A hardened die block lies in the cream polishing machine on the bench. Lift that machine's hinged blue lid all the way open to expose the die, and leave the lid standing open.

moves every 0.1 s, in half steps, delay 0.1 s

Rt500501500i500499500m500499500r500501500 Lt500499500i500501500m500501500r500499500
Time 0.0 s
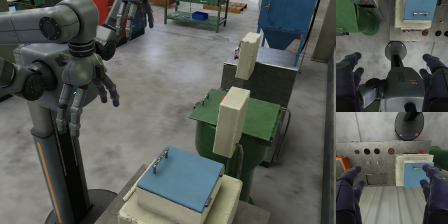C531 R451603418500600500544500590151t522413676i522587676m478587676r478413676e348560435 L470579540500600500456500410151t522588676i522412676m478412676r478588676e456551638

R502504505498496499500t500509500i500491500m500491500r500509500 L503508499495498502500t500491500i500509500m500509500r500491500
R508512512496492498500t500512500i500488500m500488500r500512500 L507522499489496506500t500488500i500512500m500512500r500488500
R516524520493484497500t500510500i500489500m500489500r500511500 L515538500480492511500t500489500i500511500m500511500r500489500
R522534529488478497500t500507499i500490499m500490499r500510499 L524550499471490516500t500493500i500511500m500511500r500489500
R525542539484474496500t500505500i500489500m500489500r500511500 L526558500469488517500t500495500i500511500m500511500r500489500
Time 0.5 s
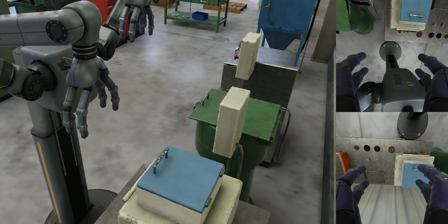C531 R453607420502600496535503593129t522425676i522574676m478574676r478426676e348560435 L472585538495599489461488409129t522574676i522426676m478426676r478574676e458556643

R527544544483470495500t500505500i500489500m500489500r500511500 L526560500469488517500t500495500i500511500m500511500r500489500
R525544543485468494500t500507500i500488500m500488500r500512500 L523560497469488517500t500494500i500511500m500511500r500489500
R521546542485468494500t500508500i500489500m500489500r500511500 L522560494469488517500t500493500i500511500m500511500r500489500
R521546542485470494500t500509500i500489500m500489500r500511500 L523560492469488517500t500492500i500511500m500511500r500489500
R523546542485470494500t500509500i500488500m500488500r500512500 L525562491467488516500t500491500i500512500m500512500r500488500
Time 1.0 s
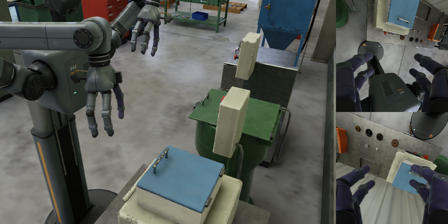C531 R460620432510598482508517598100t522436676i522556676m478556676r478444676e348560434 L479602537482589459476455414102t522564676i522443676m478443676r478557676e466576659

R524546545485468494500t500509500i500488500m500488500r500512500 L527564492467486516500t500491500i500512500m500512500r500488500
R524544545485468494500t500509500i500488500m500488500r500512500 L526562494469486517500t500491500i500511500m500511500r500489500
R523544542485470494500t500509500i500488500m500488500r500512500 L525562493469488517500t500491500i500505500m500505500r500495500
R521544542483468493500t500511500i500488500m500488500r500512500e512498497 L524564489469488517500t500490500i500504500m500504500r500496500
R522546540483468493500t500512500i500495500m500495500r500505500e516500494 L525564487470488515500t500499500i500502500m500502500r500498500
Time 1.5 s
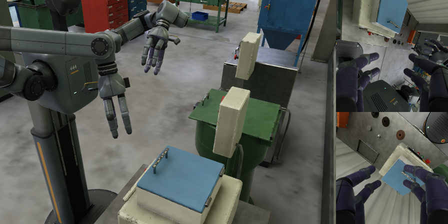C531 R467633444522594472480532592067t522451676i522538676m478538676r478462676e350559435 L486619533476568431495428430072t522549676i522458676m478458676r478542676e468606672

R524548541485470494500t500512500i500495500m500495500r500505500e522510483 L525566487470488515500t500494499i500513498m500513498r500487498
R525548539485470494500t500512500e527514481 L528568486469488517500t500495500i500501500m500501500r500499500
R526548537485468494500t500503499i500491498m500491498r500509498 L529568484469488517500t500495500e463584510
R526550535485468494500t500511497i500480494m500480494r500520494e532502492 L529566482471488518500t500497500e465568507
R527550533485468494500t500504499i500495499m500495499r500505499e537510483 L527566481471490518500e469560502
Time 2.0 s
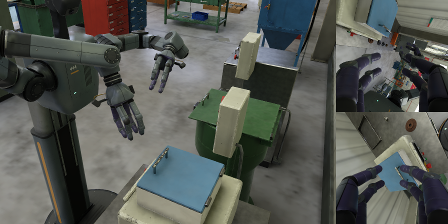C531 R475646454536587467456547576041t522467675i522527675m478527675r478473675e358559433 L494636528475541412515412455061t522542676i522461676m478461676r478539676e461635676

R528550531485468494500t500510498i500492498m500492498r500508498e542516479 L528566479468490519500e475556498
R530552526485468494500t500497502i500511503m500511503r500489503e543518479 L532570476468490519500i500499500
R532554522485468494500e546522478 L532570475469490517500
R533554520485468494500e547532472 L533570473470490520500
R531550513485472494500i500504501m500504501r500496501e543540470 L532570470470490520500
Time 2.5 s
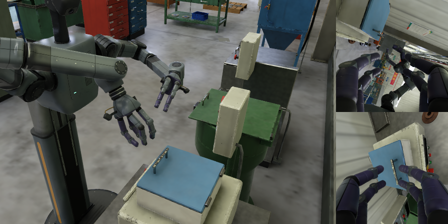C531 R484660463551580468439560552038t522470676i522528675m478528675r478472675e370563428 L502654522479508403533407485061t522541676i522460676m478460676r478540676e455652674

R528546505487476495500e537530479 L531568468468492519500
R523536503489480495500e527520488 L526558470473494517500
R514526502493484497500e517518490 L517544475481496514500
R508514501496490498500e507514490 L511526485488496508500
R502504501 L504508495
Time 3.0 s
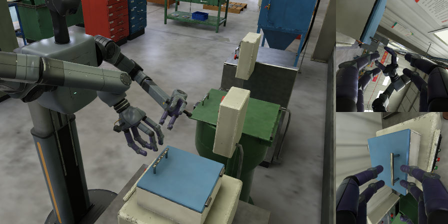C531 R491670465559575471433566533041t522470676i522530676m478530676r478470676e380570423 L510669514485481403548413510062t522541676i522460676m478460676r478540676e449679660

hold
hold
hold
R501500498 L500500500
hold
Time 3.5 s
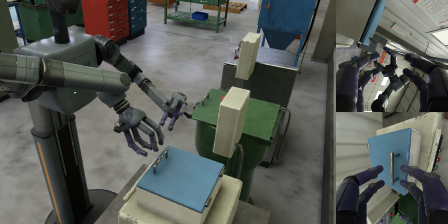C531 R491670465560575471433566532041t522470676i522530676m478530676r478470676e380571423 L510669514486480403548413511062t522541676i522460676m478460676r478540676e448681658

R502500496
hold
hold
R503502499t500501500i500499500m500499500r500501500
R519520495t500505500i500495500m500495500r500505500e524524489 L502500501500502500500
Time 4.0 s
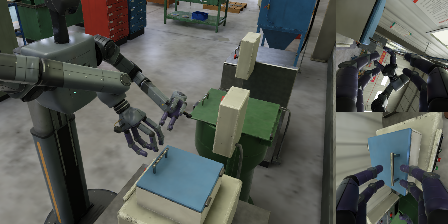C531 R491671464560575471433566532041t522470676i522530676m478530676r478470676e380571422 L510669514486480403548413511062t522541676i522460676m478460676r478540676e448681658

R537538490500502500500t500505500e546534485
R542544483t500505500i500495500m500495500r500505500e548524494 L505502498
R537540483t500505500i500495500m500495500r500505500 L508502497
R524530489t500505500i500495500m500495500r500505500 L510500498
R514518493t500505500i500495500m500495500r500505500 L510498498
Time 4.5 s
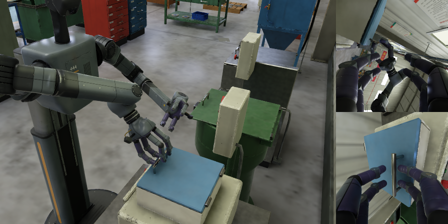C531 R500681461559575471433566533026t522478676i522523676m478523676r478477676e390577421 L511670514485480403548413511062t522541676i522460676m478460676r478540676e449681657

R506510496499500497500t500505500i500495500m500495500r500505500 L513500495
R503504497t500505500i500495500m500495500r500505500 L520500489
R503494497501500503500t500505500i500495500m500495500r500505500 L526500485
R506482496504500506500t500505500i500495500m500495500r500505500 L530502485
R509466495506500511500t500505500i500495500m500495500r500505500 L531502483
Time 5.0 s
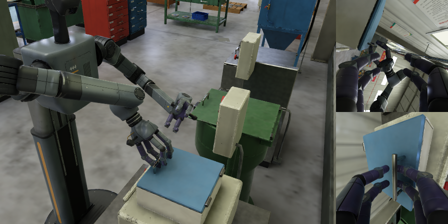C531 R502681460559575471432566533010t522486676i522516676m478516676r478484676e393577422 L517670511485480403548413511062t522541676i522460676m478460676r478540676e453682654

R512452492508500517500t500505500i500499500m500499500r500505500 L528500479
R520436489511500520500t500505500r500505500 L528498475
R528430486512500523500t500505500r500505500 L527498472502500501500
R533430484513500525500t500501500i500496499m500497499r500501500 L524494469503500503500
R536434482513500525500t500505497i500487495m500487495r500509495e523506503 L521490465504498506500
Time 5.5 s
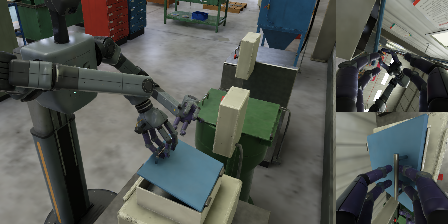C531 R507667458544587478422549538002t522494676i522516677m478516677r478492676e390575422 L525669505485480403549413510062t522541676i522460676m478460676r478540676e460685646

R535444484511498520500t500513492i500474488m500474488r500521488 L515488461504498506500
R530456485509498515500t500521487i500466480m500466480r500531480 L505484457505500509500
R522470490506500511500t500516491i500474486m500475486r500523487 L495482450505500509500
R514480493505500509500t500509495i500484492m500484492r500514493 L487482444505498509500
R509488495t500502498i500493497m500494497r500505498 L482482440504498506500
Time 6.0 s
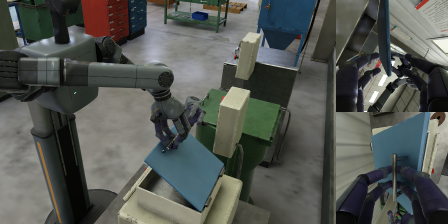C531 R514655454529595485415532541000t522496674i522509674m478509674r478496673e397576424 L527666492486482403555417507062t522541676i522460676m478460676r478540676e467685639

R503492497t500497500i500501500m500501500r500497501 L481482438503500503500
R501496498500500500500m500501500 L485478444
L492478457
Rt500504498i500493497m500493497r500505497 L497486477
Rt500514493i500479489m500479489r500520489
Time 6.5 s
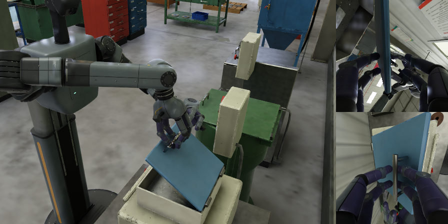C531 R515654453528595487414531542000t522493674i522511675m478511675r478493674e399576425 L524660478487483402557418506062t522541676i522460676m478460676r478540676e473686630

R499498502t500522487i500467480m500467480r500531480
Rt500516491i500475486m500475486r500523486
Rt500486503i500511503m500511503r500486504 Lt500496500i500504500m500505500r500495500
R499494502t500478503i500518503m500518503r500478504 L500498500t500495500i500505500
R497484501 L501498498501500503500t500495500i500505500m500505500r500495500
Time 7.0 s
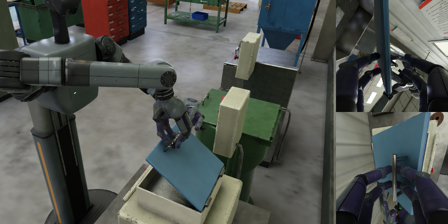C531 R515654454528595486414531542003t522489674i522511674m478512674r478491674e399576425 L524660477487483402557418506058t522538676i522461676m478462676r478538676e473685629

R495470502t500490501r500488501 L503494499500498504500t500495500i500500499m500500499r500495500
R494454504t500499500i500503500m500503500r500497500 L503494499500498506500i500505499m500506499r500495499
R491430507e487486505 L505492498501498509500t500491498i500517496m500517496r500485496
R483416508i500499500m500499500r500501500e482482506 L509486495501498513500t500484495i500528492m500528492r500475492
R467422510t500501500i500499500m500499500e471480503 L515478491501498518500t500487495i500523493r500480493
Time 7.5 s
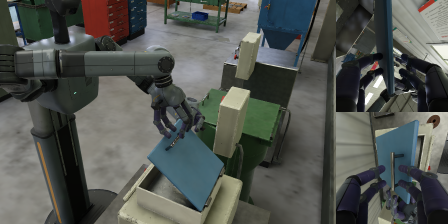C531 R513640455528595487415531542031t522475676i522525676m478526676r478475676e396573425 L525659477489483402562422506037t522528675i522472674m478473674r478525674e474685629

R451434514r500501500e460484498 L523470488501496522500t500507503i500490504m500489504r500512504
R437448510t500501500i500499500m500499500r500501500e449492492 L529464484504494528500t500513504i500482505m500481506r500519505
R430458507m500499500e444498489 L533464479504492532500i500481505m500481505r500518504
R427468504t500501500i500498500m500498500r500501500e441504486 L538464477503490534500i500489502m500492501r500506501
R426478499i500499500m500499500e441510486 L541466476505490535500i500499500
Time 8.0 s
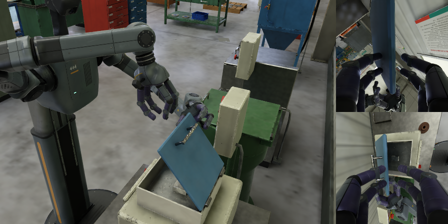C531 R497625457529595486415532541029t522476676i522524676m478524676r478476676e383570424 L533650473498483401580441509049t522532676i522464677m478465677r478533676e479681628

R434486498e447514486 L544468473507490535500i500505499m500501500r500498500
R444490498e457516488 L544472473508488534500m500502500
R460494498 L546476474508486534500m500503500
R473498497 L548480473508486534500i500503499m500504499
R487500499 L548482473510488533500
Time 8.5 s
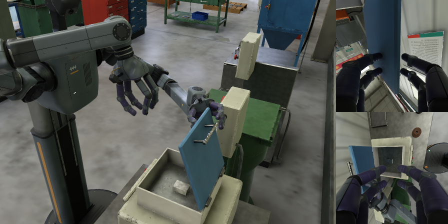C531 R482621456529595486415532541027t522477676i522523676m478523676r478477676e369574420 L546642465513490401594470516046t522532676i522466676m478465676r478532676e490670625

L546486474510488533500i500502500
R500500500 L545490476511486531500i500502500m500501500
L542494477510486528500i500501500
L539494480510488524500
L532498481510490522500
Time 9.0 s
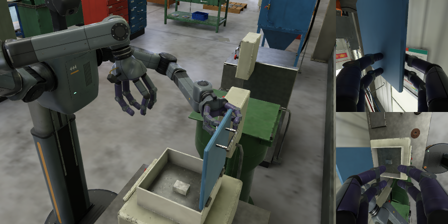C531 R481621456528595486414531542027t522477676i522523676m478523676r478477676e368574420 L559640458526503403597497525044t522532676i522469676m478468676r478532676e501650621

L529498484509490519500i500499500
L523500488509492515500
L517502492506494511500
L511500494505496509500
hold
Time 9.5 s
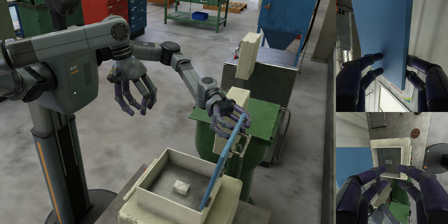C531 R481621456528595486414531542027t522477676i522523676m478523676r478477676e368574420 L566640454531514406594509532045t522532676i522468676m478468676r478532676e506634617

L502498501
hold
hold
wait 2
R499500502
R497500503
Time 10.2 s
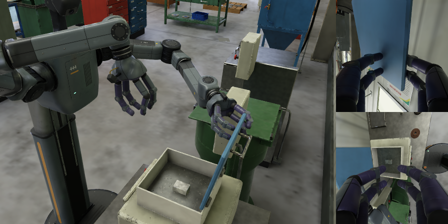C531 R481621456528595486414531542027t522477676i522523676m478523676r478477676e368574420 L566640454531515406594510533045t522532676i522468676m478468676r478532676e507630616

hold
hold
hold
Rt500491500i500509500m500509500r500491500 L505500509t500509500i500491500m500491500r500509500
Rt500483500i500517500m500517500r500483500 L510500522t500517500i500483500m500483500r500518500
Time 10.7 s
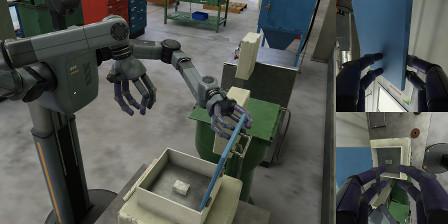C531 R481621457528595486414531542028t522476676i522524676m478524676r478476676e368574420 L566640454531515406594510533046t522533676i522467676m478467676r478532676e507630616

Rt500477500i500524500m500524500r500476500 L515500541r500516500
Rt500483500 L513500557
Rm500511500 L498498571
L476498577
L454498578
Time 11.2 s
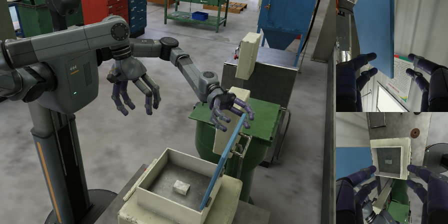C531 R481621457528595487414531542078t522451676i522548676m478549676r478452676e368574420 L568640469532515406594510533078t522549676i522451676m478451676r478549676e504631627

Rr500499500 L438498574
L435498562
L439500546
L454500531
L473500519
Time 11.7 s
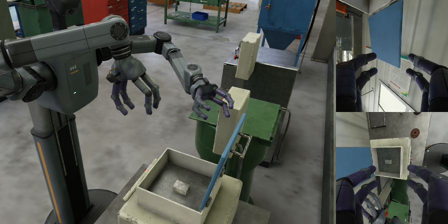C531 R481621457528595487414531542079t522451676i522549676m478549676r478451676e368574420 L552640486532515406594510533079t522549676i522451676m478451676r478549676e494630647

L488500508
hold
L499500497
hold
hold
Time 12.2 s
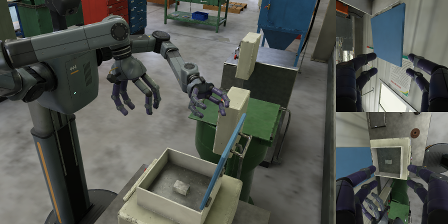C531 R481621457528595486414531542079t522451676i522549676m478549676r478451676e368574420 L549640488531515406594510533079t522549676i522451676m478451676r478549676e492630650

hold
hold
hold
hold
hold
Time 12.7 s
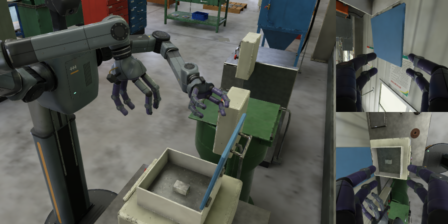C531 R481621457528595486414531542079t522451676i522549676m478549676r478451676e368574420 L549640488531515406594510533079t522549676i522451676m478451676r478549676e492630650

hold
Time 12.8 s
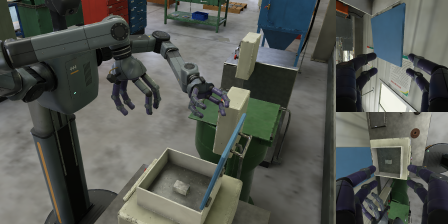C531 R481621457528595486414531542079t522451676i522549676m478549676r478451676e368574420 L549640488531515406594510533079t522549676i522451676m478451676r478549676e492630650

hold
hold
hold
hold
hold
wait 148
done
